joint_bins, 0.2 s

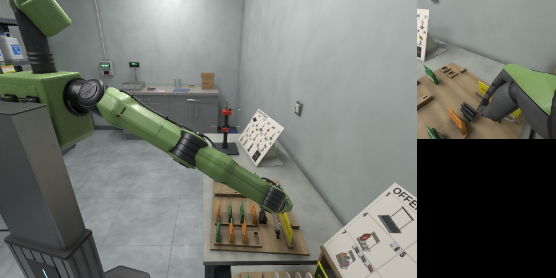R joints -40 69 29 45 130, 189 -755 997, 42 30 -86, 55 -83 -2, 4, tips 15 33 124, 15 61 125, 6 44 63, -10 42 56. Torso joints 870. Base. Camera -488 -669 1579, 88 22 -42, 25 -97 1

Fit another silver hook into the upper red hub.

149 126 136 96 111 0 128 128 128 128 128 128 128 128 128 128 128 128 128 128 128 128
